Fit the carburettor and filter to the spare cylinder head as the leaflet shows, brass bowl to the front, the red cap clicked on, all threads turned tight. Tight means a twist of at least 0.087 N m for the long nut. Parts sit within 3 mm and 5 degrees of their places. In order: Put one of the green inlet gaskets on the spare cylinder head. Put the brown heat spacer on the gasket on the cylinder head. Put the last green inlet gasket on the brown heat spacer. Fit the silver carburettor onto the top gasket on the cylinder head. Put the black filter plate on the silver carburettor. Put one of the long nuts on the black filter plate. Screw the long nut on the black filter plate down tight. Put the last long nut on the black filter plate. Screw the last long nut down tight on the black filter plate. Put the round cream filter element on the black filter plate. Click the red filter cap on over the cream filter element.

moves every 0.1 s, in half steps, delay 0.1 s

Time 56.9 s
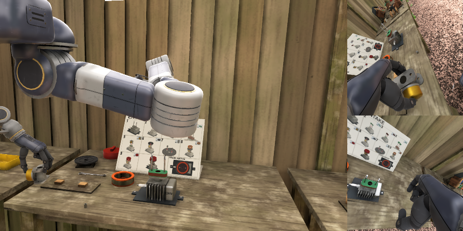C511 R501557478500600500551500586028t516517607i516577607m506543574r490540566l478539560e501523378 L372604497506600501401506492057t515491624i524419625m506419625r490458557l478459551e277551457

L499488497500490500500e497498497
hold
hold
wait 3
L496498498
hold
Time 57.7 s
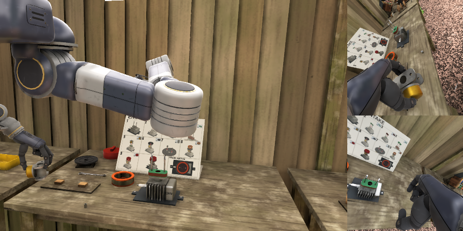C511 R501557478500600500551500586028t516517607i516577607m506543574r490540566l478539560e501522379 L372602497506600501402506483057t515490624i524418625m506419625r490458556l478459551e276551455

hold
hold
B502497498
B508490492
L501498498 B516479483
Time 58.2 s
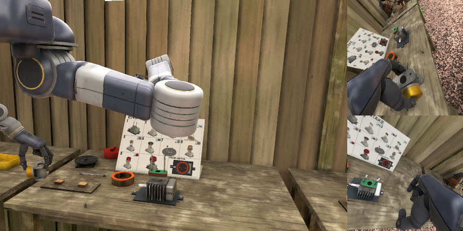C511 R503556477500600501552499586028t516517607i516577607m506543574r490540566l478539560e503522378 L374601498507600501402507484057t515491624i524418625m506419625r490458556l478459551e279551457

B523469475
B528461469
B532455465
Lt501471495i499513499r500499500 B535451462
B535450461
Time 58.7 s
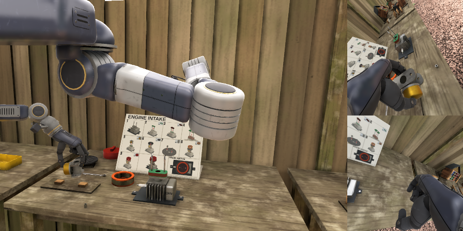C511 R539558473500600500562500579028t516517607i516577607m506543574r490540566l478539560e526523374 L414602509506600500400506496057t515490624i524418625m506419625r490457556l478459551e313551480

B533453462
L495496496500500500500 B530458466
B526464472
L493498497 B520473478
B512483486
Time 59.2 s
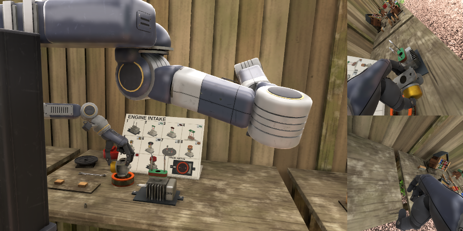C511 R574558463500600500571500571028t516517607i516577607m506543574r490540566l478539560e547522366 L453602514506600499401506508057t515490624i524418625m506419625r490457556l478459551e349551497

hold
hold
hold
hold
hold
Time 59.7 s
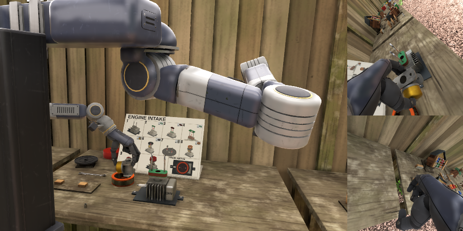C511 R573556461501600501571499570028t516517607i516577607m506543574r490540566l478539560e549522365 L454601514507600500401507509057t515490624i524418625m506419625r490457556l478459551e351551498

hold
hold
hold
hold
hold
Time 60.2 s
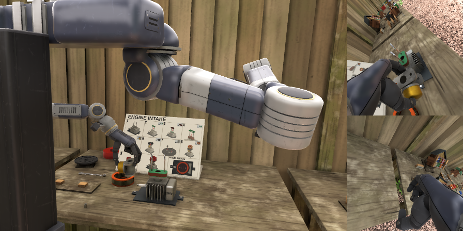C511 R575557462500600500571500570028t516517607i516577607m506543574r490540566l478539560e549522366 L455602514506600499401506509057t515490624i524418625m506419625r490457556l478459551e352551499

L505472498500488500500
L517446496499474502500
L525424493501462503500
L529408493501454503500
L530400491500448504500
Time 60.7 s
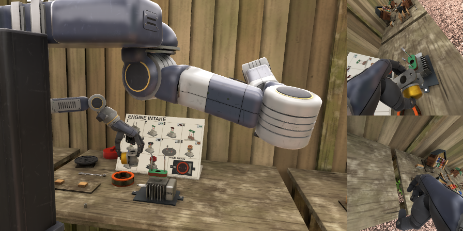C511 R575557462500600500571500570028t516517607i516577607m506543574r490540566l478539560e549522366 L460586513504600501402504483057t515490624i524418625m506419625r490457556l478459551e355549503

L532404492500444504500
L538426492499436502500
L543452490498430504500
L543476490497426503500e626486540
L543492490497426503500e626488525
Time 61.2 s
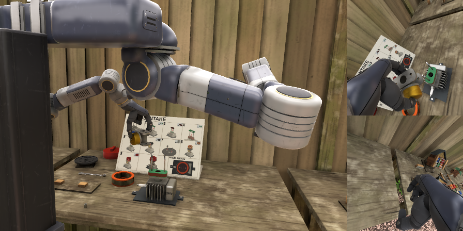C511 R575557462500600500571500570028t516517607i516577607m506543574r490540566l478539560e549522366 L470569511500600502425501434057t515490624i524418625m506419625r490457556l478459551e376547514

L543508490498428504500e626496505
L541522491498430504500e613504489
L532524492497444503500e585506484
L520516493497460501500e558506485
L508508497500478500500e532502492
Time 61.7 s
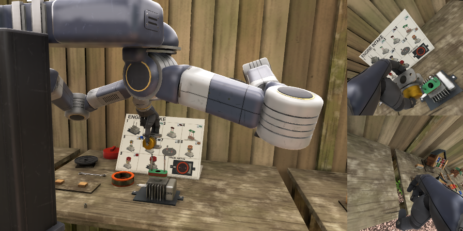C511 R575557462500600500571500570028t516517607i516577607m506543574r490540566l478539560e549522366 L481573509497600498481497402057t515490624i524418625m506419625r490457556l478459551e410547514

hold
hold
hold
L515506489498500499500t503472495m499512498
L532514481
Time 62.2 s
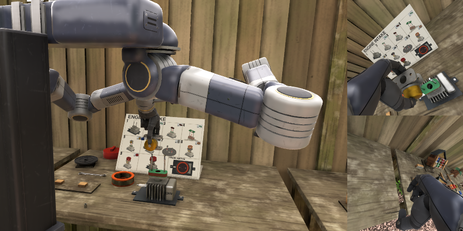C511 R575557462500600500571500570028t516517607i516577607m506543574r490540566l478539560e549522366 L483575508497600497484497401057t515490624i524418625m506419625r490457556l478459551e412547513

L527518483499500497500
L510516491
L499512497
L496512500
L496518500
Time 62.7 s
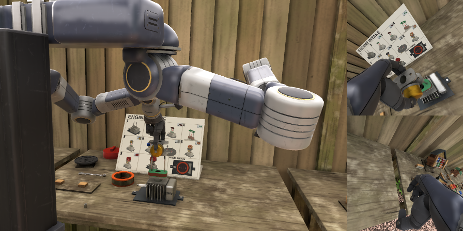C511 R575557462500600500571500570028t516517607i516577607m506543574r490540566l478539560e549522366 L487580506498600497484497401057t516490624i524418625m505419625r490457556l478459551e414549511

L496526498
L497538497e492510494
L498548499e490514494
L497548501e490516492
L496546498e491516490
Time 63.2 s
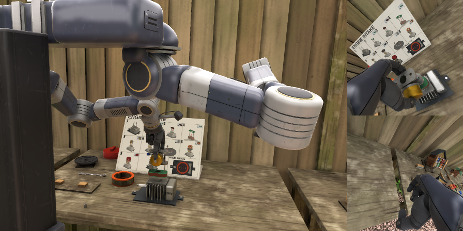C511 R575557462500600500571500570028t516517607i516577607m506543574r490540566l478539560e549522366 L487590506498600497484497401057t516490624i524418625m505419625r490457556l478459551e412552509

L496534498t501472496m501512498
L496520498
L498508499
hold
L496498498
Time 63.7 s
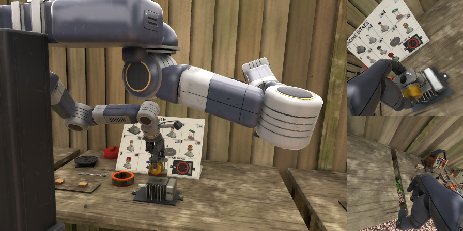C511 R575557462500600500571500570028t516517607i516577607m506543574r490540566l478539560e549522366 L487597506498600497484497401057t515490625i524418625m506419625r490457556l478459551e410555507

hold
Lt501479497i499510499m500509498
Lt500493500i500503500m500503500
Lt500501500i500499500m500499500
Lt500502500i500498500m500498500
Lt500502500i500496500m500496500
Lt500503500i500496500m500496500
Lt500510500i499487500m500489500r500502503l500500503
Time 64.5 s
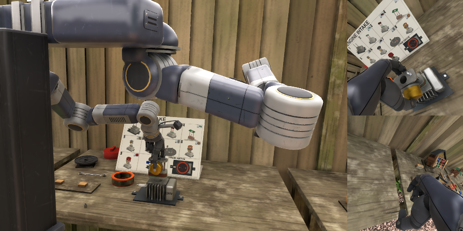C511 R575557462500600500571500570028t516517607i516577607m506543574r490540566l478539560e549522366 L487597506498600497484497401063t515494625i525415625m506416625r490457556l478459551e410555507

Lt500513500i499484500m500486500r500501503l500501503
Lt500510500i499488500r500502506l501502506
Li499497500l500501503
L496498498t500500499l500500502
L496486498t500499500r500500502l500500502
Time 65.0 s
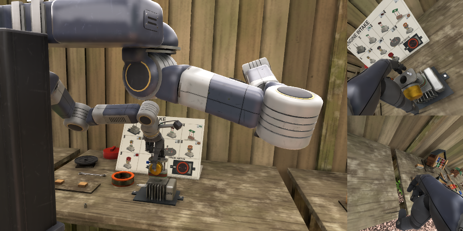C511 R575557462500600500571500570028t516517607i516577607m506543574r490540566l478539560e549522366 L487597506498600497484497401091t515507625i524400626m506401625r490459562l478460556e410555507

L498470499r500500502
L498450499r500500502
L498436499r500500502l501500501e518474514
L497440497l501500501e518472514
L496454498
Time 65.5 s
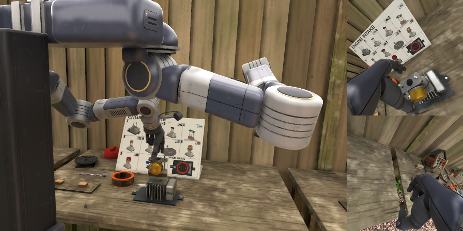C511 R575557462500600500571500570028t516517607i516577607m506543574r490540566l478539560e549522366 L487587506498600497484497401090t515506625i523401626m506401625r490459565l478460558e412552509

L498474499l500500501
L496492498
hold
hold
L498498499
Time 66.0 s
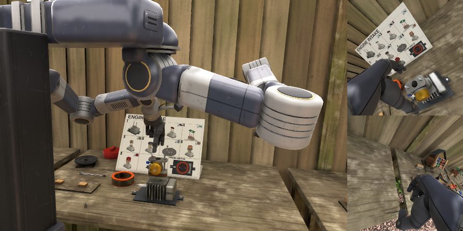C511 R575557462500600500571500570028t516517607i516577607m506543574r490540566l478539560e549522366 L487580506498600497484497401090t515506625i523401626m506401625r490459566l478461559e414549511

Lt500501500i499499500m500506500
Lt500503499i496497499m499528493
Lt500505499i494495499m499549472
Lt500505498i493495498m500545457
Lt500504499m501525459
Lm501508480
